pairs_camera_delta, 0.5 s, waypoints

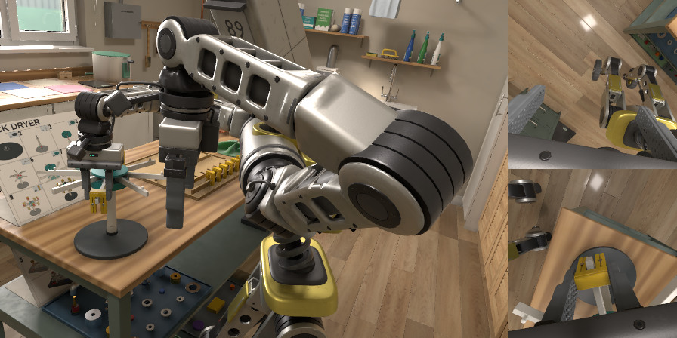R -364 59 861, -12 92 37, -98 -4 -20, 35. L -103 41 523, -11 92 37, -4 -38 93, 110. Base. Camera 631, 11 -92 -37

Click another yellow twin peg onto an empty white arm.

R: position x=+0 y=-6 z=-2 rotation rx=-0.1 ry=+0.0 rz=+0.0 grip=-10 | L: position x=+0 y=+0 z=+0 | base forward=+0 left=+0 turn_left=+0.0
